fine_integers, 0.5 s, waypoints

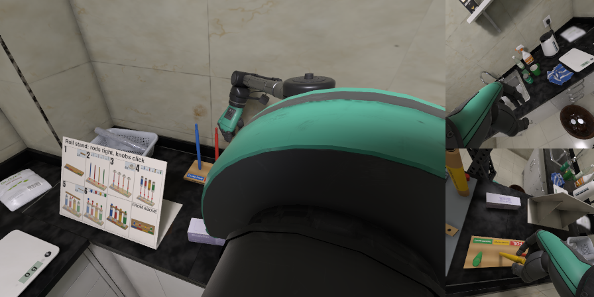R 295 -698 1022, -12 -32 -94, 33 88 -34, 7, tips 15 31 124, 16 64 125, 6 43 74, -10 40 66, -21 39 60. L 386 300 1253, -1 0 -100, -99 -14 1, 30, tips 15 -24 125, 24 -69 126, 6 -69 126, -10 -41 66, -21 -39 59. Base. Head -63 38. Camera 40 -77 1508, 35 -70 -62, -89 -45 0
29487,-69812,102214,-5462,-29841,5294,743,1505,3095,12403,1558,6363,12534,643,4312,7408,-1003,4019,6575,-2111,3895,5975,38622,30026,125270,23696,-20583,-135,3026,1468,-2409,12457,2424,-6944,12588,602,-6926,12557,-1026,-4055,6638,-2119,-3934,5928,0,0,0,-11007,6669

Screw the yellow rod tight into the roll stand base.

29567,-69840,102169,-9064,-28565,5143,0,1543,3658,12285,1601,5751,12417,634,4341,7359,-1004,4022,6484,-2095,3892,5870,38621,30032,125271,23697,-20582,-135,2980,1480,-2380,12455,2417,-6872,12589,600,-6930,12554,-1030,-4057,6652,-2156,-3935,5856,-7,0,0,-10998,6670
